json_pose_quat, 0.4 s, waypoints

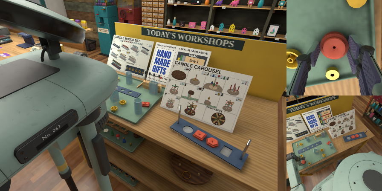R 544 368 32, 0 1 -100, -94 33 0, 50. Base. Camera -120 -442 652, 72 40 -56, 48 -88 -2
{"arm": {"position": [0.544, 0.368, 0.032], "rotation": [0.002, -0.577, 0.817, 0.002], "gripper": 0.050}, "base": [0.000, 0.000, 0.000]}

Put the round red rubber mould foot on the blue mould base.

{"arm": {"position": [0.542, 0.255, 0.140], "rotation": [-0.003, -0.581, 0.814, 0.000], "gripper": 0.040}}
